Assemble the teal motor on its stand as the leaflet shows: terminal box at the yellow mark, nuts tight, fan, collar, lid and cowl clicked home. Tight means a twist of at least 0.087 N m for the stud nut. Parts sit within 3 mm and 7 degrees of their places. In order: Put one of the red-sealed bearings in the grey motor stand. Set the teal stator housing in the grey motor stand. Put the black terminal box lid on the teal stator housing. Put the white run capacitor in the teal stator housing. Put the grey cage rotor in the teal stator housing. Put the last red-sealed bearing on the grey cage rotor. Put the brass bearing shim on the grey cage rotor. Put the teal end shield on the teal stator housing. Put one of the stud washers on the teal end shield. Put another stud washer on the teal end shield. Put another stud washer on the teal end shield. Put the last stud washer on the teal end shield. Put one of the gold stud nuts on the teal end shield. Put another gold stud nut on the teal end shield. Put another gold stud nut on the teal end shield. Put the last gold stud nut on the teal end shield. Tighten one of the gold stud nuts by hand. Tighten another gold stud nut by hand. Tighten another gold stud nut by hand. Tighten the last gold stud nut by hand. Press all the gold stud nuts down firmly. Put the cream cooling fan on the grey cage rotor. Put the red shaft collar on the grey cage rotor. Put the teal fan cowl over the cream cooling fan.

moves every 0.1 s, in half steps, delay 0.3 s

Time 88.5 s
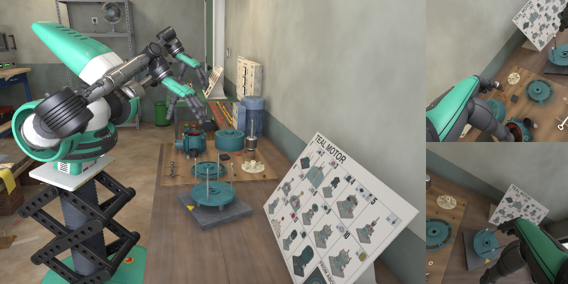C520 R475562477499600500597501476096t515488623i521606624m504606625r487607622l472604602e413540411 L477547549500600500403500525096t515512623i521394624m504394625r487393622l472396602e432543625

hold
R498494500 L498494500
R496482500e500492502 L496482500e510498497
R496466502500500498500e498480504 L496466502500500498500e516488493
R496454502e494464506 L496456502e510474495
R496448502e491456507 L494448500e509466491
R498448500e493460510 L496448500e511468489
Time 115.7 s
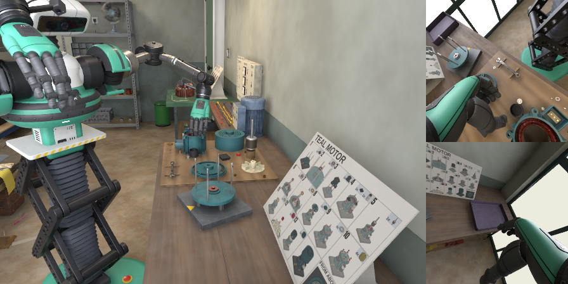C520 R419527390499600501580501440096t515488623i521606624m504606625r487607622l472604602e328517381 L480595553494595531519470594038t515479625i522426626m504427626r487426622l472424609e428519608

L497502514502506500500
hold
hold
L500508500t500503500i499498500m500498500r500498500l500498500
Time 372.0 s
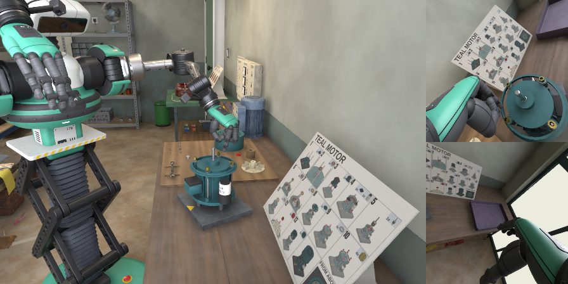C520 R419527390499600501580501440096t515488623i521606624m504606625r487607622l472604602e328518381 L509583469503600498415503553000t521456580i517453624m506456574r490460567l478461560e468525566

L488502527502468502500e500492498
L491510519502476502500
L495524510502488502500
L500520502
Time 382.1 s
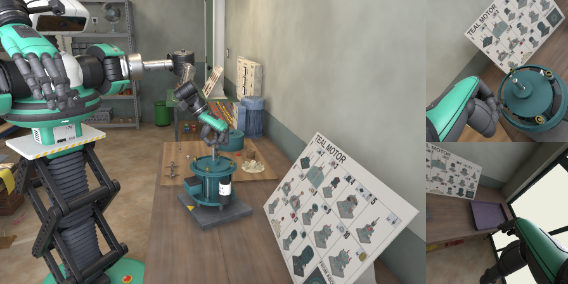C520 R419527390499600501580501440096t515488623i521606624m504606625r487607622l472604602e327517381 L503588475500600500402500522000t521456580i518457623m506456574r490460567l478461560e468526565

L494498468e508488472
L484498469
L479500481i501505499
L484498501i501505499
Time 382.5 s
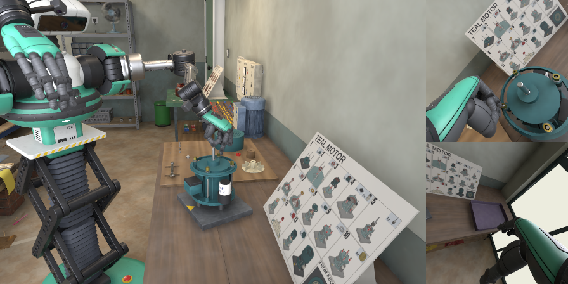C520 R420527390499600500580501440096t515488623i521606624m504606625r487607622l472604602e327517381 L506589474500600500402500521000t521456580i517449625m506456574r490460567l478461560e469525563

L491498517i500501500
L498500526
L506500528
L514500531i499497501
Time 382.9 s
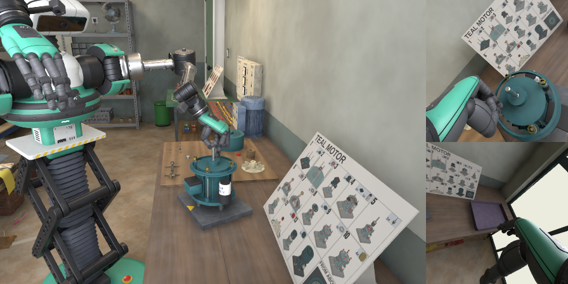C520 R419527390499600501580501440096t515488623i521606624m504606625r487607622l472604602e327517381 L502588469500600500402500521000t521456580i517453624m506456574r490460567l478461560e470525559

L517500521
L518500503i499493502
L511500485i500499500
L502500472
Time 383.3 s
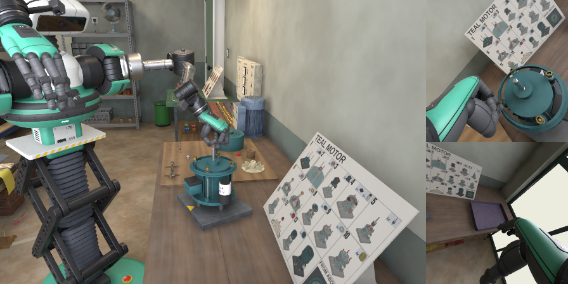C520 R419527390499600501580501440096t515488623i521606624m504606625r487607622l472604602e327517381 L503588475500600500402500522000t521456580i518457623m506456574r490460567l478461560e468526565

L492500469i500502500
L484498471
L481498481
L484498499i501506498
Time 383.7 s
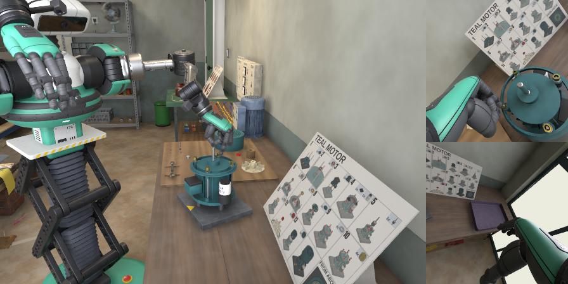C520 R420527390499600500580501440096t515488623i521606624m504606625r487607622l472604602e327517381 L506589473500600500402500521000t521456580i517449625m506456574r490460567l478461560e469526562

L491498515i500501500
L498500526
L506500530
L514500533
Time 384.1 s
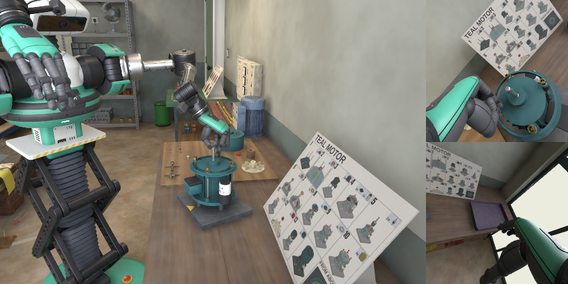C520 R419527390499600501580501440096t515488623i521606624m504606625r487607622l472604602e327517381 L502588469500600500402500521000t521456580i517453624m506456574r490460567l478461560e470526559

L517500521
L516500503
L511500485i500498501e505490484
L502500472i500499500
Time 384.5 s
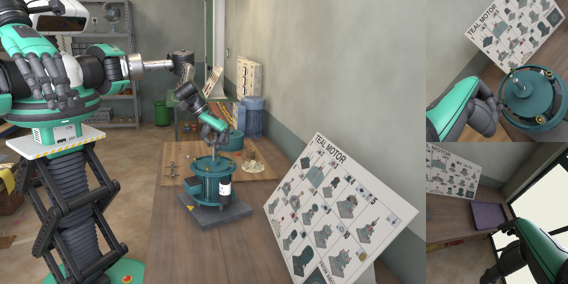C520 R419527390499600501580501440096t515488623i521606624m504606625r487607622l472604602e327517381 L503588475500600500402500522000t521456580i518457623m506456574r490460567l478461560e468526565

L494498468
L484498469
L479500479i501504499
L482500499i500502499
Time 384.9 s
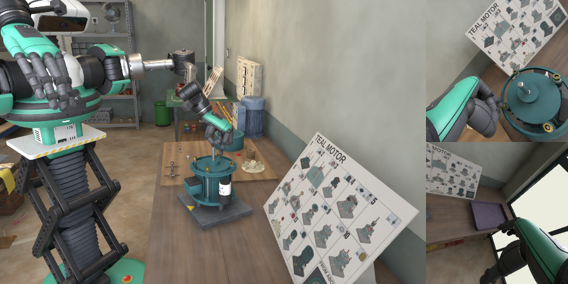C520 R420527390499600500580501440096t515488623i521606624m504606625r487607622l472604602e328517381 L506589474500600500402500521000t521456580i517450625m506456574r490460567l478461560e469525563

L489498517
L498498528i500499500
L506500528
L512502527i499496502
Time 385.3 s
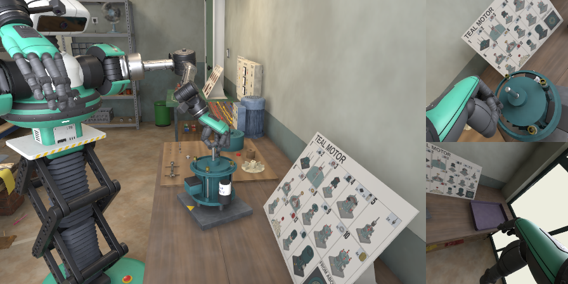C520 R419527390499600501580501440096t515488623i521606624m504606625r487607622l472604602e327517381 L502589469500600500402500521000t521456580i518454624m506456574r490460567l478461560e470525559

L517502519
L516500503
L509500485i500499500
L502498474i500501500
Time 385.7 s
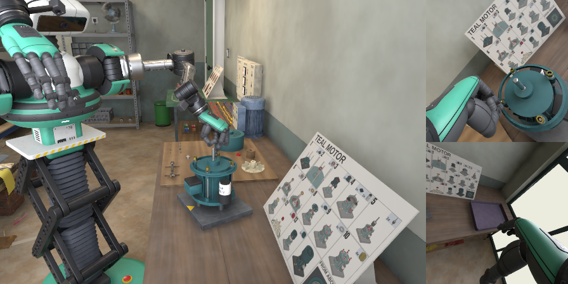C520 R419527390499600501580501440096t515488623i521606624m504606625r487607622l472604602e327517381 L503589475500600500402500522000t521456580i518457623m506456574r490460567l478461560e468526565

L494498470
L488498465i501504499
L486500471i501506498
L485500487e503492488
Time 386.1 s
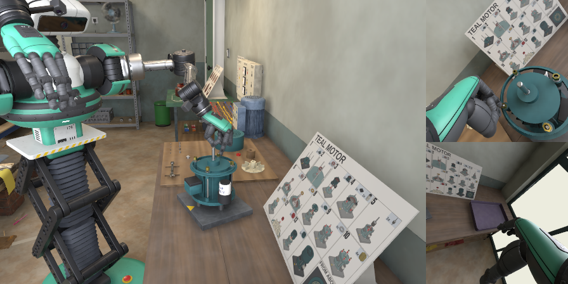C520 R420527390499600500580501440096t515488623i521606624m504606625r487607622l472604602e328517381 L506589474500600500402500521000t521456580i517449626m506456574r490460567l478461560e469526563

L484498503
L491498515
L499498522
L504500526
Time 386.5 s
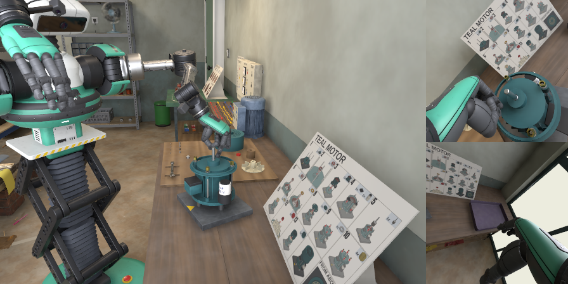C520 R419527390499600501580501440096t515488623i521606624m504606625r487607622l472604602e327517381 L503589468500600500402500521000t521456580i517453624m506456574r490460567l478461560e470525558

L506500526
L510500533i500499500
L512500529
L515500515i500498501
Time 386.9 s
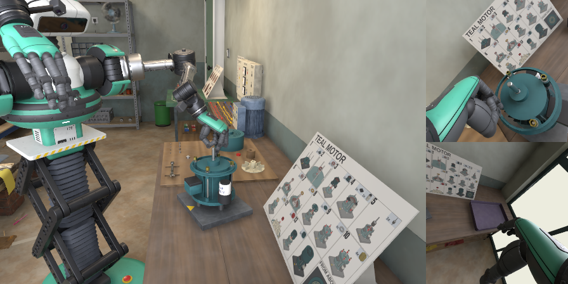C520 R419527390499600501580501440096t515488623i521606624m504606625r487607622l472604602e328517381 L502589471500600499402500522000t521456580i518455623m506456574r490460567l478461560e469525562

L514500499i500500501
L507500484
L502500476i499499500
L498500474
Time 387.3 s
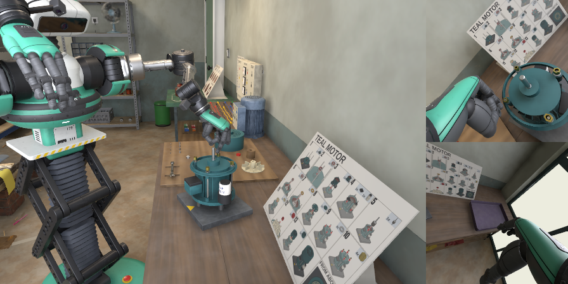C520 R419527390499600500580501440096t515488623i521606624m504606625r487607622l472604602e328517381 L504589477500600500402500521000t521456580i518454623m506456574r490460567l478461560e468526567

L492498469i500498501
L489498459
L485498451i500497501
L477500460
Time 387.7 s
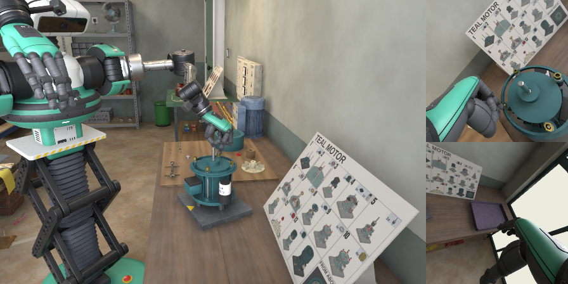C520 R420527391499600500580501440096t515488623i521606624m504606625r487607622l472604602e328517381 L506589475500600501402500521000t521456580i518455624m506456574r490460567l478461560e469526563

L478500495i500502499e500496498
L489498517e497496512
Re500498500 L500498528e495498520
L506498530i500498501
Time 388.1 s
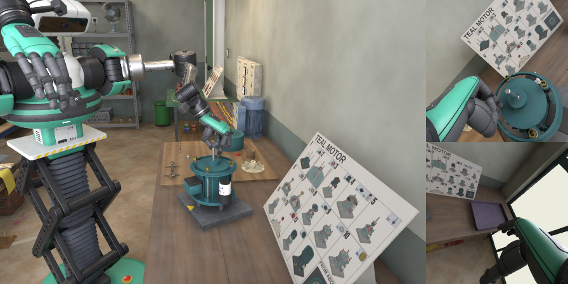C520 R420528389499600501580501440096t515488623i521606624m504606625r487607622l472604602e328517381 L503589467500600500402500522000t521456580i518452624m506456574r490460567l478461560e470526558

L506498526i500498501
L506506526i500498501
L512500525i499497501
L515500513i499496501
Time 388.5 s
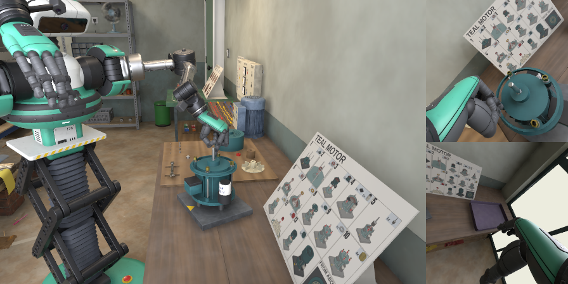C520 R420526391500600500580500440096t515488623i521606624m504606625r487607622l472604602e328517381 L502588472500600499402501522000t521456580i518455623m506456574r490460567l478461560e469525562

L514500501i499498501
hold
Li500501500
Li500501500
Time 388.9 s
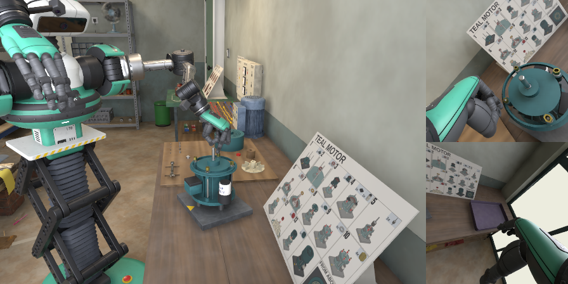C520 R419527390499600501580501440096t515488623i521606624m504606625r487607622l472604602e328518381 L504589477500600500402500521000t521456580i517453624m506456574r490460567l478461560e468526566

hold
L500498500
L498486498500504500500
L496476496500508500500
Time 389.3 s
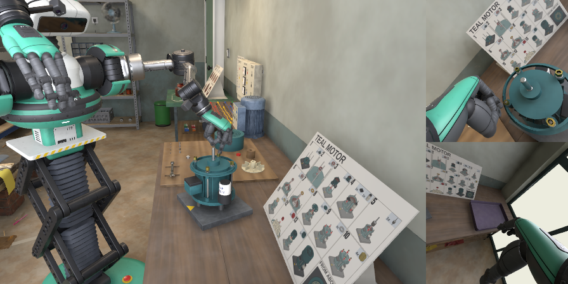C520 R419527390499600501580501440096t515488623i521606624m504606625r487607622l472604602e328518381 L505589476500600500402500521000t521456580i517452625m506456574r490460567l478461560e468526566

L493482486500508500500
L492494475500508500500
L495506482
L499514492500502500500
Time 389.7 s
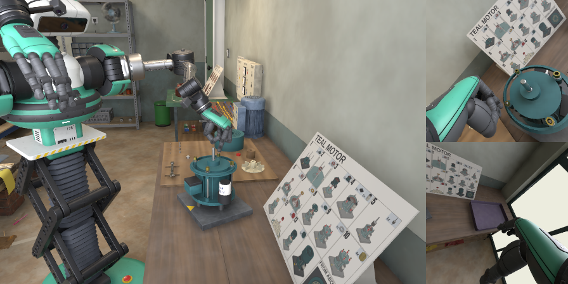C520 R419527390499600500580501440096t515488623i521606624m504606625r487607622l472604602e328518381 L505586476500600500403500524000t521456580i517453624m506456574r490460567l478461560e468525566

hold
hold
hold
Li500498501
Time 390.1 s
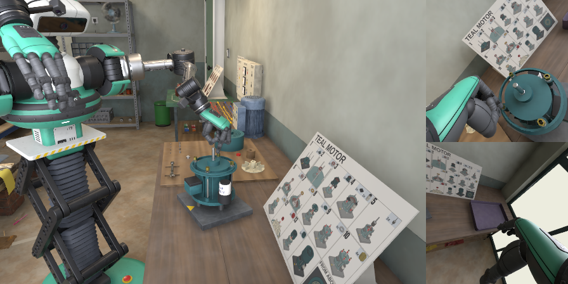C520 R419527390499600501580501440096t515488623i521606624m504606625r487607622l472604602e328518381 L504586472500600500404500528000t521456580i517453624m506456574r490460567l478461560e468525564

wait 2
L498500498
L496496494
L495500484
L496506476
L497512486i500501500e505498480
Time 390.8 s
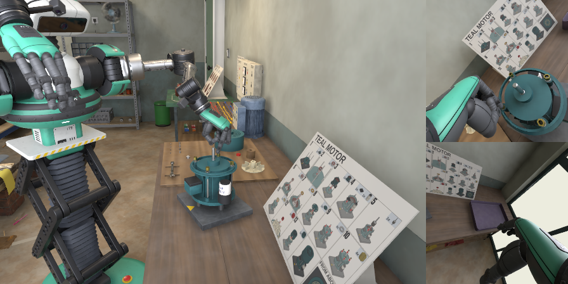C520 R419527390499600500580501440096t515488623i521606624m504606625r487607622l472604602e328518381 L504586472500600500404500528000t521456580i517452625m506456574r490460567l478461560e469525564

L500514502e500498498
L505510522
L510502537
L508502531
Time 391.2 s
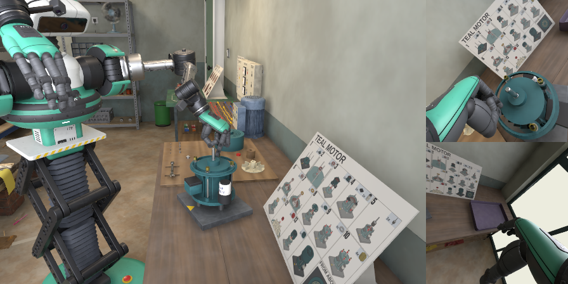C520 R419527390499600500580501440096t515488623i521606624m504606625r487607622l472604602e328518381 L503588468500600500404500528000t521456580i517451625m506456574r490460567l478461560e470525560

hold
hold
Li499499500
L504502524
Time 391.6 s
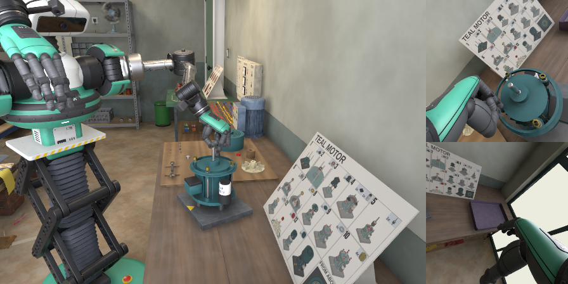C520 R419528389499600501580501440096t515488623i521606624m504606625r487607622l472604602e327518381 L503589471500600499404501529000t521456580i518453624m506456574r490460567l478461560e469526564

L500502526
L498502528i498498501
L498502528i498500500
L498502528
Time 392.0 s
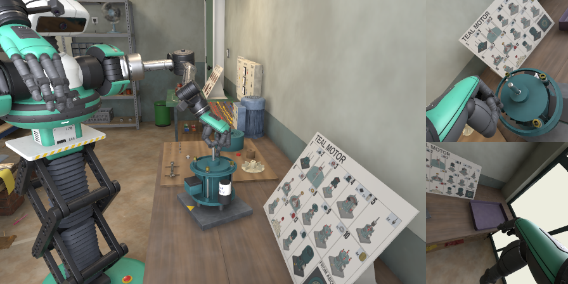C520 R419528389499600501580501440096t515488623i521606624m504606625r487607622l472604602e328518381 L503589471500600499404501529000t521456580i518452625m506456574r490460567l478461560e468526564

L500504528i498503499
L500504530
L498504530i498506498
L496504532
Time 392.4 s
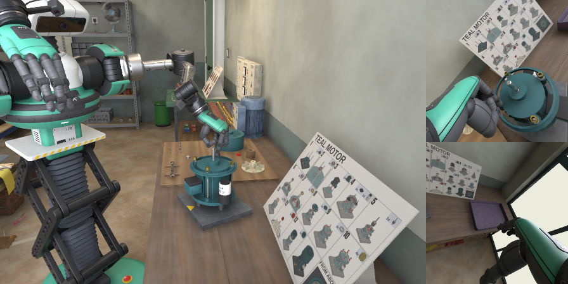C520 R419528389499600501580501440096t515488623i521606624m504606625r487607622l472604602e328518381 L501588471500600498405501530000t521456580i517446626m506456574r490460567l478461560e468526565

L494504532i499510497
L492504534i500513496
L488502535i500515495
L486500529i501518495
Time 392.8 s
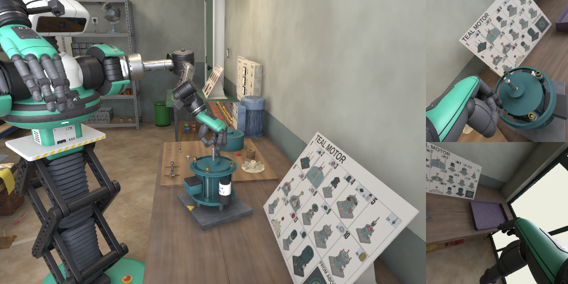C520 R419528389499600501580501440096t515488623i521606624m504606625r487607622l472604602e328518381 L500588471501600498405501530000t521456580i516441627m506456574r490460567l478461560e468526566

L490498523i501522494
L501494520i502516495
L511494511i500501500
L512498503i499497501
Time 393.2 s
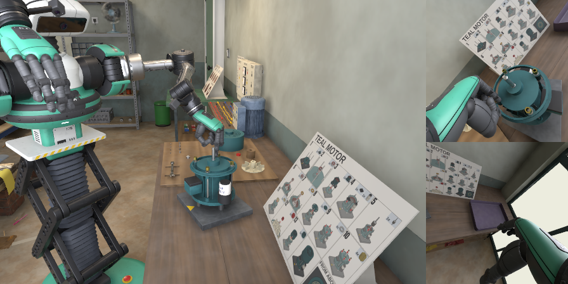C520 R420528389499600501580501440096t515488623i521606624m504606625r487607622l472604602e328518381 L498588472501600499405501530000t521456580i516442627m506456574r490460567l478461560e467526567

hold
Li500498501
hold
hold
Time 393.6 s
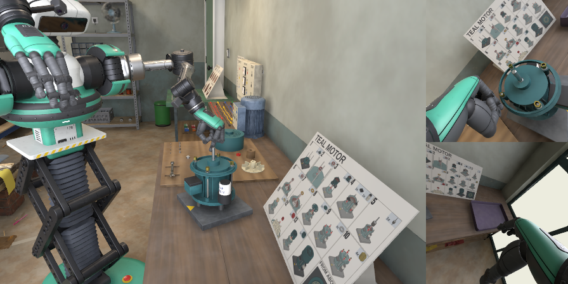C520 R420527391499600500580501440096t515488623i521606624m504606625r487607622l472604602e328518381 L499587477500600500404500528000t521456580i518455624m506456574r490460567l478461560e467526568

Li500499500
hold
L498500500
Li500501500
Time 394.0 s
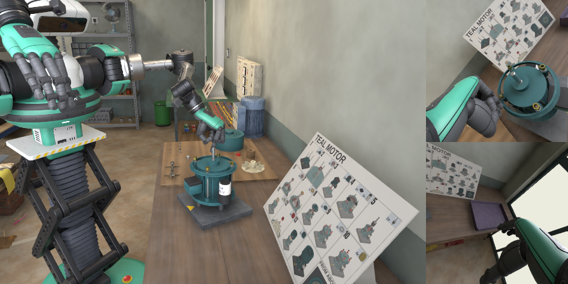C520 R419527390499600500580501440096t515488623i521606624m504606625r487607622l472604602e328518381 L499587476500600500404500528000t521456580i518453624m506456574r490460567l478461560e467526568

hold
Li500501500
Li500499500
L501502490500502500500
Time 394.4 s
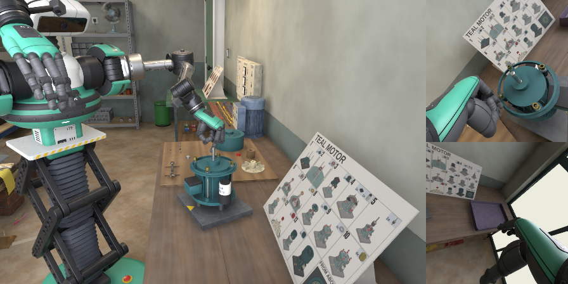C520 R419527390499600501580501440096t515488623i521606624m504606625r487607622l472604602e328518381 L499587476500600500404500528000t521456580i518452624m506456574r490460567l478461560e467526568

L498506470500506502500
L507508462500510502500i499498501e510494469
L524508472500510500500i499498501e508494476
L530506496
